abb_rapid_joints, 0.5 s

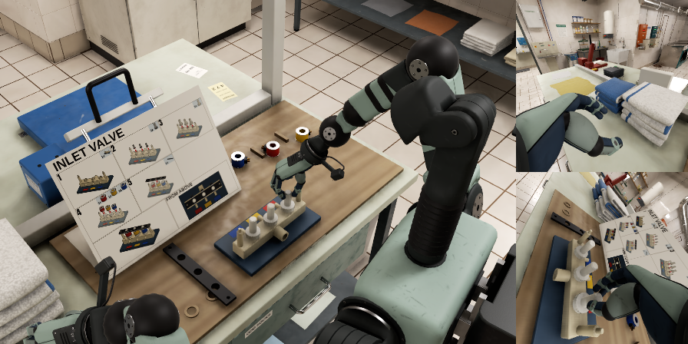R joints 162 4 -9 133 -26 -3 -42, 425 -156 116, 1 0 -100, 77 64 0, 15, tips 13 25 105, 20 52 105, 5 54 105, -8 36 47. L joints 167 81 52 115 84 17 14, 480 442 268, 63 -31 -71, -45 -89 0, 44, tips 13 -11 104, 19 -67 105, 5 -68 105, -8 -33 56. Torso joints 703. Camera -71 648 1060, 43 -59 -68, -81 -59 0
T_ROB_R: MoveAbsJ [162.4,4.3,-8.6,132.6,-26.0,-2.8,-42.3], vmax, fine, tool0;
T_ROB_R: g_MoveTo 14.9;
T_ROB_R: Set_thumb [12.6,25.5,104.7];
T_ROB_R: Set_index [19.7,52.3,105.2];
T_ROB_R: Set_middle [5.4,53.7,105.5];
T_ROB_R: Set_ring [-8.2,36.4,46.5];
T_ROB_L: MoveAbsJ [166.7,81.2,52.1,115.0,84.1,17.3,14.2], vmax, fine, tool0;
T_ROB_L: g_MoveTo 44.2;
T_ROB_L: Set_thumb [13.0,-10.8,104.1];
T_ROB_L: Set_index [19.4,-67.4,105.2];
T_ROB_L: Set_middle [5.5,-67.7,105.2];
T_ROB_L: Set_ring [-8.2,-33.5,55.6];
Set_torso [702.7];

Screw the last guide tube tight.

T_ROB_R: MoveAbsJ [149.1,11.7,-8.3,109.7,-41.3,-42.0,-80.7], vmax, fine, tool0;
T_ROB_R: g_MoveTo 24.4;
T_ROB_R: Set_thumb [12.6,20.5,104.7];
T_ROB_R: Set_index [19.7,57.3,105.2];
T_ROB_R: Set_middle [5.4,57.7,105.4];
T_ROB_R: Set_ring [-8.2,35.4,50.5];
T_ROB_L: MoveAbsJ [166.7,81.3,52.1,115.0,84.1,17.3,14.2], vmax, fine, tool0;
T_ROB_L: g_MoveTo 44.3;
T_ROB_L: Set_thumb [13.3,-10.3,104.1];
T_ROB_L: Set_index [19.4,-67.3,105.2];
T_ROB_L: Set_middle [5.5,-67.6,105.2];
T_ROB_L: Set_ring [-8.2,-33.5,55.7];
